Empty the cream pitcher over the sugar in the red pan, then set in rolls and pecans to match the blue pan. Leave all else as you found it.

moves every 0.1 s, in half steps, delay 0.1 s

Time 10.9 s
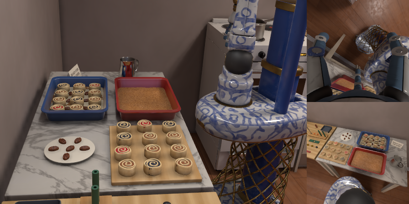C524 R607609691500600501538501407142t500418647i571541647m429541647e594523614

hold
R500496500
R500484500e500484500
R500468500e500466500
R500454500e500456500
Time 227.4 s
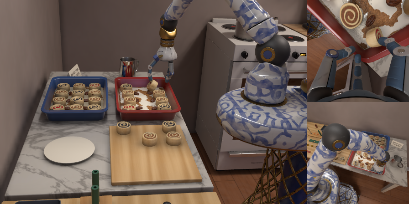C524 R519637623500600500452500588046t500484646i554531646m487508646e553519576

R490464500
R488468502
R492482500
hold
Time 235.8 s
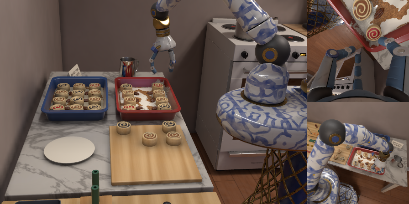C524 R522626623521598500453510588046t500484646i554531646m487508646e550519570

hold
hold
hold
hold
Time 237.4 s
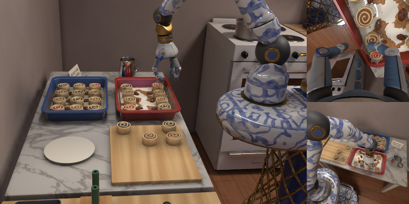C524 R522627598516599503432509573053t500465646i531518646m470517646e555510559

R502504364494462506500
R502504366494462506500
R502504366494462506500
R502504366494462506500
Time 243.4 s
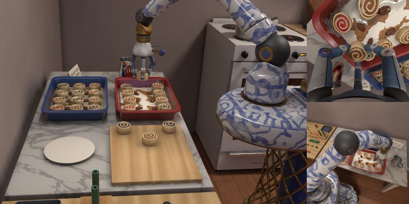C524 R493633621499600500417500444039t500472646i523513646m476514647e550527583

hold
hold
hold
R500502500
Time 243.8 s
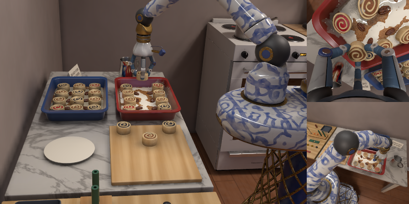C524 R493633621499600500417500444039t500472646i523513646m476514647e550526583

R500520500
R500538498
R500548498500500498500
R500548498
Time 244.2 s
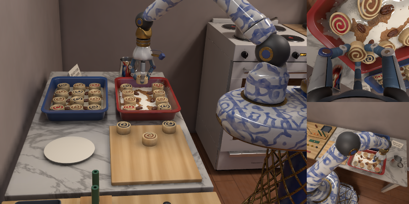C524 R493639621500600500417500444039t500472646i523513646m476514647e549528584

R500544500
R500534500
R500518500
hold
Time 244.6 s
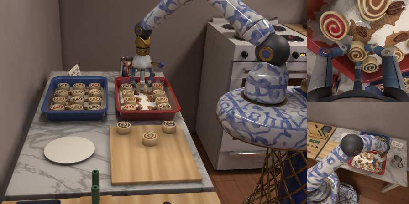C524 R493647621500600500417500444039t500472646i523513646m476514647e546533585

hold
hold
R500500500
hold
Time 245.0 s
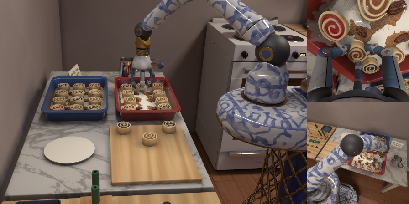C524 R493648621500600500417500444039t500472646i523513646m476514647e545534585

Rt500499500i501500500m500500499
Rt500496500i504502500m497502500
Rt500494500i507504500m494503500
Rt500495500m495503500
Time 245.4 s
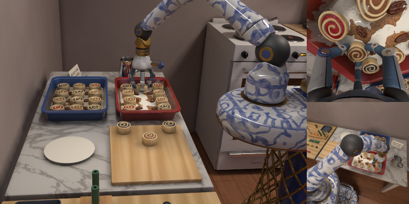C524 R493648621500600500417500444045t500469646i526515646m474516646e545534585

Rt500496500m496502500
R500494500t500499500m498501500
R500466500
R500438494
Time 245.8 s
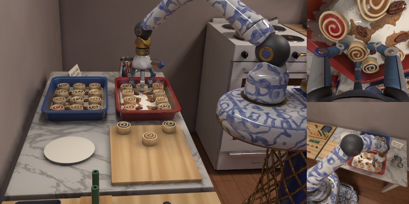C524 R493647621500600500417500444054t500464646i530517646m469518647e546534585

R496420464
R490422428
R484446396
R482476376
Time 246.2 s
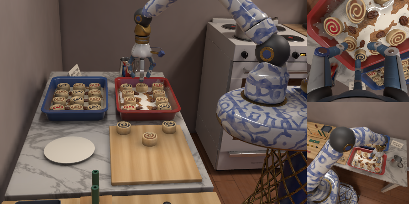C524 R492631611500600501417500444054t500465646i530517646m469518647e550524579

R480494368
R480500366
R480500366
R480498366
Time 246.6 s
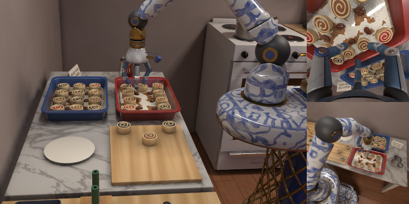C524 R487630583500600501417500444054t500465646i530517646m469518647e549517565

R482498366
R482500368
R480500368
R480500370
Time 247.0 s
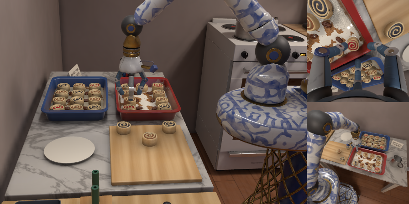C524 R483629554500600501417501444054t500465646i530517646m469518647e546516552

R482504378
R484510392
R488520424
R494528456
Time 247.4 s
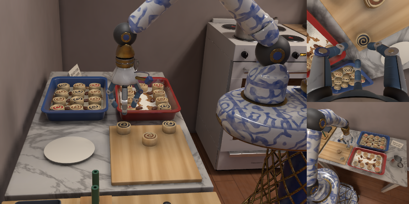C524 R479631529501600500417501444054t500465646i530517646m469518647e543518540

R498520482498500502500
hold
R502500500
hold
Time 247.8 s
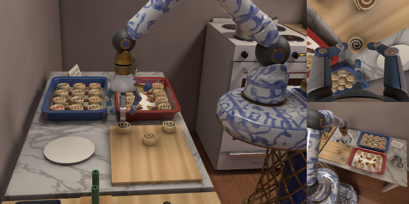C524 R478634526500600500417500444054t500465646i530517646m469518647e541520537

hold
hold
R500518504t500496500i504502500m497502500
R500536506
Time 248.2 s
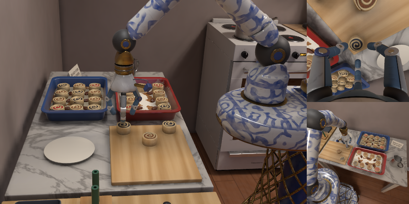C524 R479635526500600500417499444055t500465646i530517646m469518647e541520537

R500546504
R500544500
R500538500
R500530500
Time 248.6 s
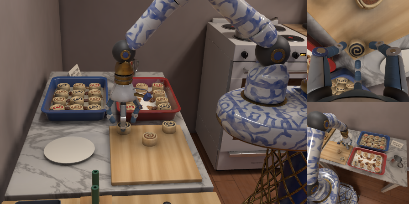C524 R479644526500600500417500444062t500461646i534519646m466520647e537524537

R500516500
hold
hold
hold
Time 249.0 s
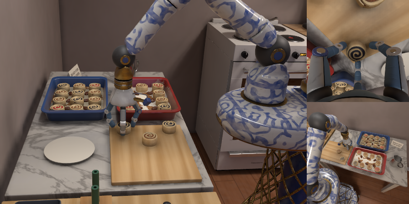C524 R478647526500600500417500444062t500461646i534519646m466520647e535527537

hold
Rt500504500i497498500m504498500
Rt500510500i492495500m509495500
Rt500512500i490495500m510494500
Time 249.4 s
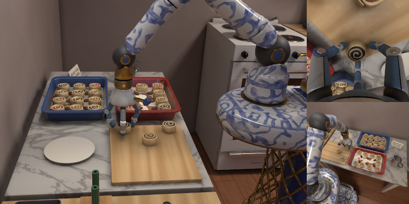C524 R478647526500600500417500444058t500463646i533519646m468519647e535527537

Rt500502500i498499500m502498500
Rt500501500i499500500m501499500
Rt500503500i496498500m503498500
Rt500504499i497498499m504498499
